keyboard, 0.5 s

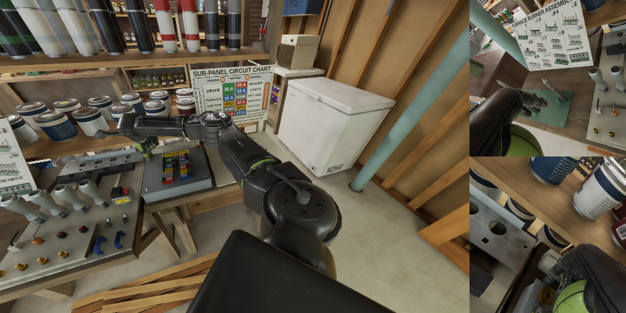R -384 449 543, 0 100 -3, -30 2 95, 17, tips 15 24 125, 15 70 126, 6 43 73, -10 40 63, -22 40 57. L -548 210 60, 0 100 0, 88 0 -48, 96, tips 15 12 123, 21 -106 124, 4 -106 125, -13 -107 122, -28 -104 102. Base. Head -61 40. Camera 1355, 0 64 77, 100 0 0

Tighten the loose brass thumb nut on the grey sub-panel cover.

R> r2 w2 i1 q28 j1 x1 middle 0 0 1 ring 0 0 2 little 0 0 2 L> d1 w1
